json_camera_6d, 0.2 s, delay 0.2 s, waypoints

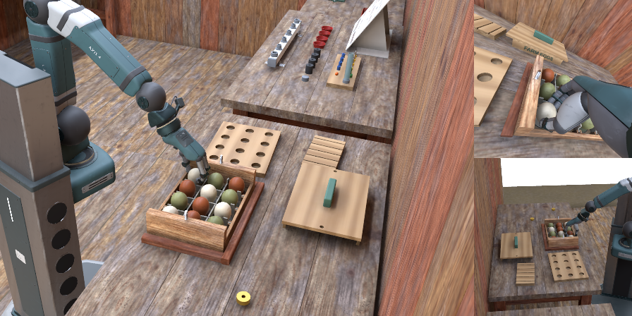R -113 39 1419, 3 73 68, 76 43 -50, 33, tips 15 23 125, 21 72 126, 4 70 126. Base. Camera 858, 6 -84 -54
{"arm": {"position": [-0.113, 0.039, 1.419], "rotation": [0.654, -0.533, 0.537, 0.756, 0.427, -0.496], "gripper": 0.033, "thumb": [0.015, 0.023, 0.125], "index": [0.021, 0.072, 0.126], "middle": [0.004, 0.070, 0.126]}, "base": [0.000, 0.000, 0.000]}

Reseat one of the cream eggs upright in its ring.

{"arm": {"position": [-0.113, 0.039, 1.418], "rotation": [0.653, -0.534, 0.537, 0.757, 0.428, -0.494], "gripper": 0.035, "thumb": [0.015, 0.021, 0.125], "index": [0.021, 0.074, 0.126], "middle": [0.004, 0.072, 0.126]}, "base": [0.000, 0.000, -0.001]}
